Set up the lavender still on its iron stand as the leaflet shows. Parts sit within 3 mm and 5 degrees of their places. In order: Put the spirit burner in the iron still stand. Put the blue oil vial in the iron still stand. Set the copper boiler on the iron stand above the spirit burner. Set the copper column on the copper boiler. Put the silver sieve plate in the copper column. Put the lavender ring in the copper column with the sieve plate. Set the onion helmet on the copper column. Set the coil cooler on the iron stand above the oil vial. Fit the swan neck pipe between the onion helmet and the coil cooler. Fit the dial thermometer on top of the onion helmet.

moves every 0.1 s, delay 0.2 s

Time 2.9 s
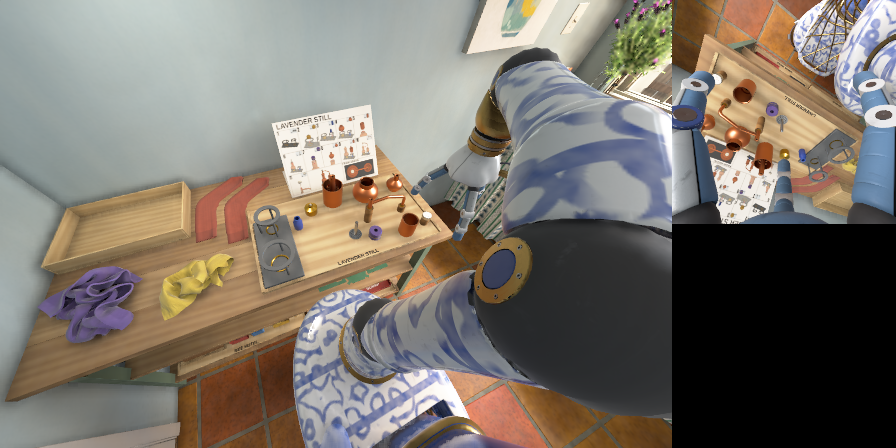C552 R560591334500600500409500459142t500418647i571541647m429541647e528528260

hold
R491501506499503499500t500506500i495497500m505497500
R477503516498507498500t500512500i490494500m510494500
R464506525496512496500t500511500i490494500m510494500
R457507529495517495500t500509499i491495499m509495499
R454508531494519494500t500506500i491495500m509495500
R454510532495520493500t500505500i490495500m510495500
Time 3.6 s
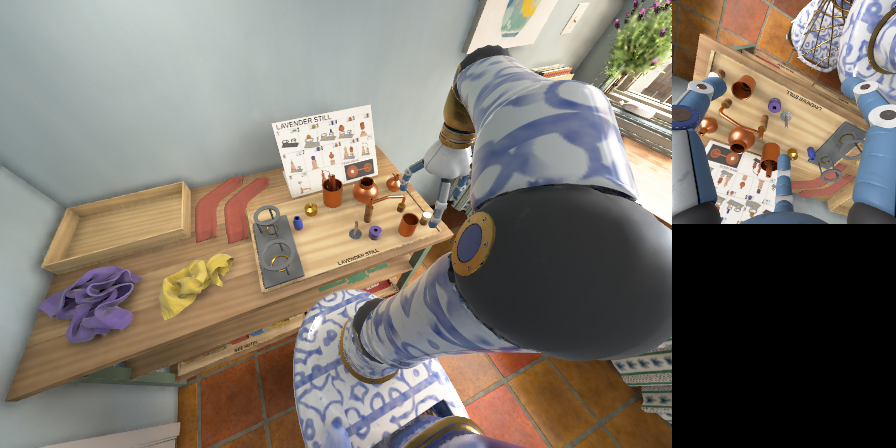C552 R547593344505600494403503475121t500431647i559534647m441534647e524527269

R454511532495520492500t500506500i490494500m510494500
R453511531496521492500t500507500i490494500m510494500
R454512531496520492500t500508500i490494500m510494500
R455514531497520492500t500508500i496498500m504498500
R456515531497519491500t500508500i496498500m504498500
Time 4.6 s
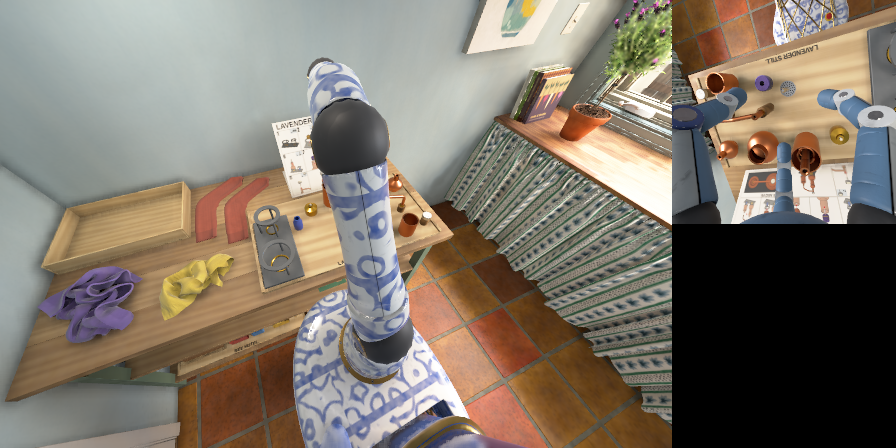C552 R499608377525592468417537542076t500449647i538522646m462522646e495541317

R460528528499516489500
R462532527500515489500
R470531521500511492500
R480527514500507495500
R487524510500505497500
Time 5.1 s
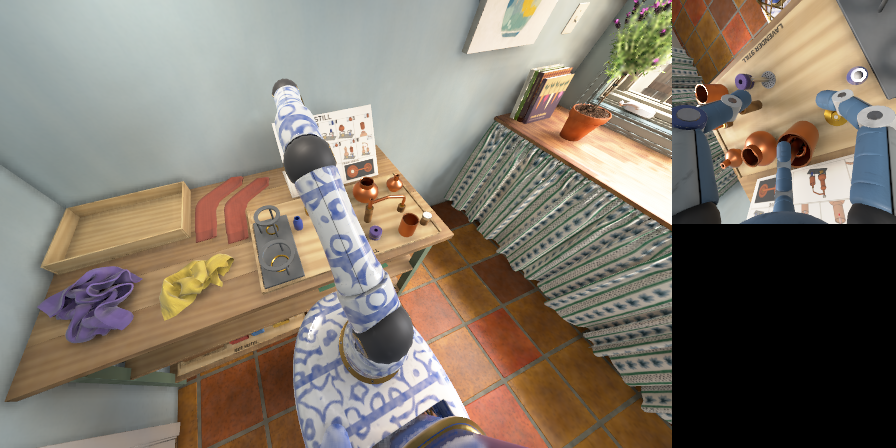C553 R479622391533585459441552561075t500454647i539523646m461523647e482568338

R488524508501504498500e501527516
R490532508e505524515
R494540506500501500500e503521510
R497541503
R498535501
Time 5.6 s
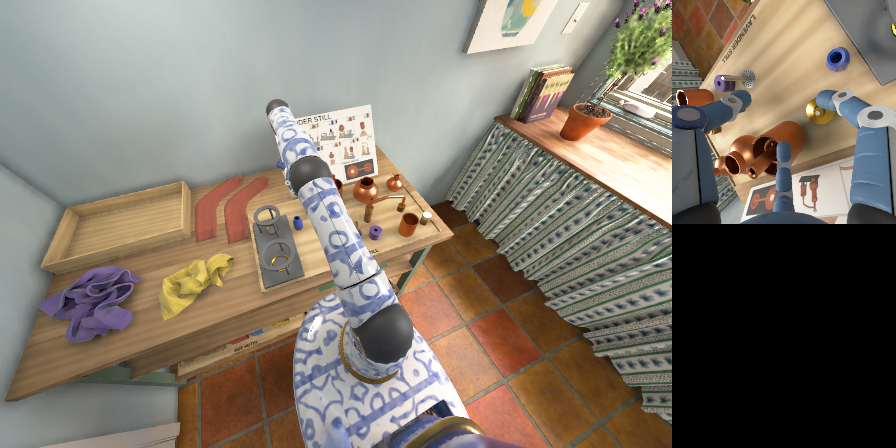C552 R473638395534584457447555565075t500454647i539523646m460523647e481583346

R500521500
hold
hold
R500499500
hold
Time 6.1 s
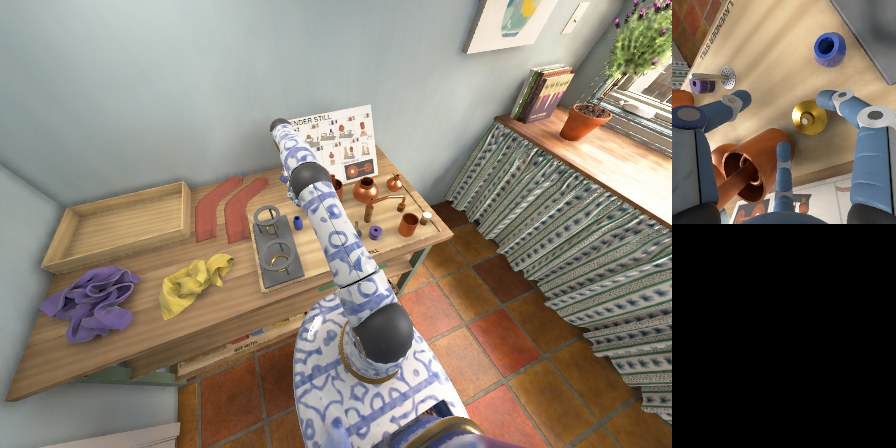C552 R473649395534584457447555564075t500454647i539523646m460523647e481586347

R500502500
R501509501501500500500
R501517502
R501522502501500499500
R500524501
R500520500501500500500
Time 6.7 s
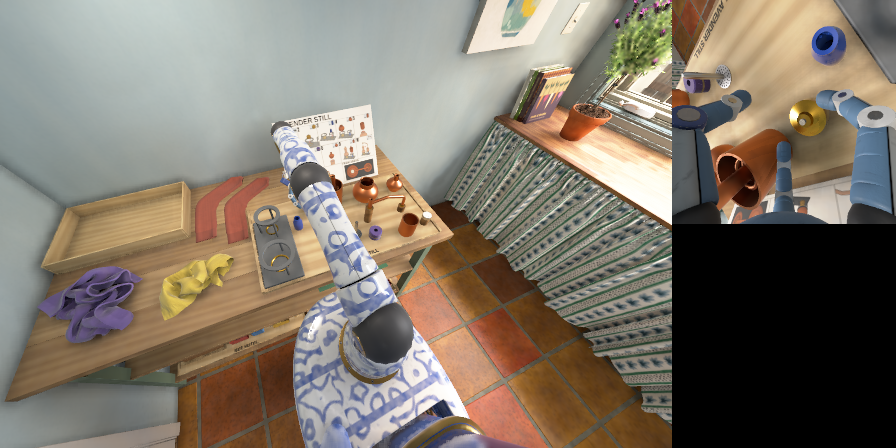C552 R473653396534584458447554565075t500454647i539523646m460523647e480588347

R500514500
hold
R500502500
hold
hold
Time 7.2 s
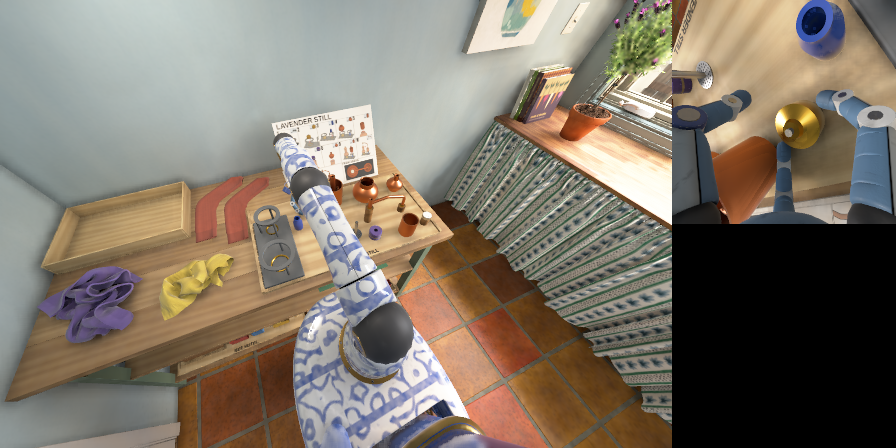C553 R473661396534584458447554565075t500454647i539523646m460523647e480590348

Rt500488500i495497501m506497500
Rt500492500
Rt500488499i494497500m506497500
Rt500488499i494496500m506497500
Rt500488499i494496500m506497500
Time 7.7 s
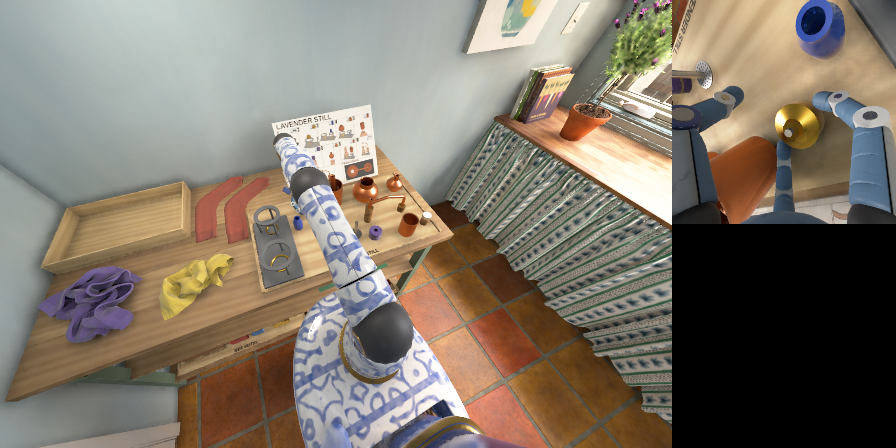C552 R473661396534584458447554565074t500445647i535520647m466520647e480590348

Rt500491499i494496500m506496500
Rt500493499i493497499m506496499
Rt500494499m506497499
hold
Rt500496500m506499499
